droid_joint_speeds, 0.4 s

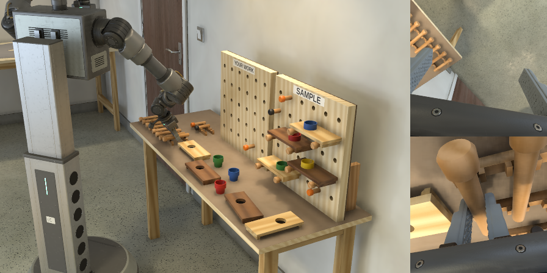R joints 30 35 -66 84 -40 -65 140, 482 -321 35, 34 -29 -90, 66 75 1, 18. L joints 136 19 -100 126 -67 38 -159, 373 106 588, 0 0 -100, 0 100 0, 110. Torso joints 923. Base. Camera -1809 -1429 1076, 86 35 -38, 38 -92 -1

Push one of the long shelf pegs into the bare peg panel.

[0.01, 0.21, 0.28, 0.10, -0.30, 0.12, 0.00, 1.00, 0.00, -0.01, 0.00, -0.01, 0.00, 0.00, 0.00, 0.00, 0.000, 0.000, 0.000, 0.000]
